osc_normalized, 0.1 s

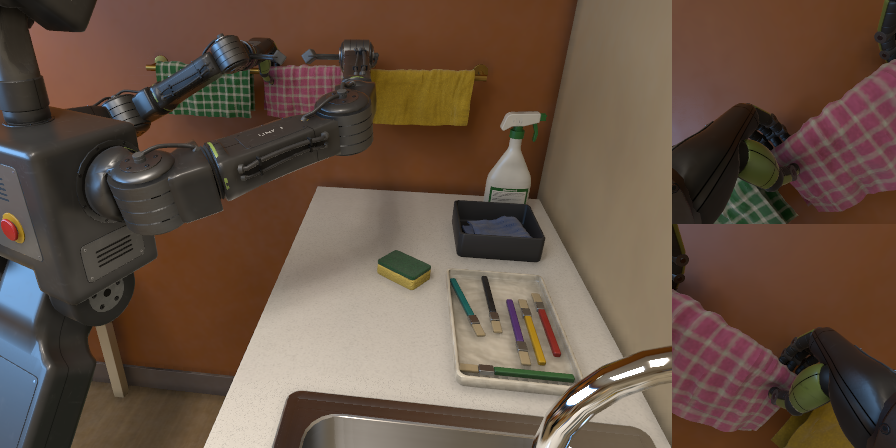R 753 -157 1237, 58 31 -75, 67 34 66, 30, tips 15 24 124, 21 69 125, 4 69 126, -13 70 121, -28 72 109. L 679 25 1237, 65 18 -74, -71 -20 -67, 31, tips 15 -24 124, 21 -70 126, 4 -70 125, -12 -70 121, -27 -71 110. Base. Camera -395 -760 1483, 78 43 -46, 49 -87 0

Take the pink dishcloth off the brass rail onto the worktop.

[0.000, 0.000, 0.000, 0.000, 0.000, 0.000, 0.38, 0.000, 0.000, 0.000, 0.000, 0.000, 0.000, 0.000, 0.000, 0.000, 0.000, 0.000, 0.000, 0.000, 0.000, 0.000, 0.000, 0.000, 0.000, 0.000, 0.000, 0.000, 0.36, 0.000, 0.000, 0.000, 0.000, 0.000, 0.000, 0.000, 0.000, 0.000, 0.000, 0.000, 0.000, 0.000, 0.000, 0.000, 0.000, 0.000, 0.000]
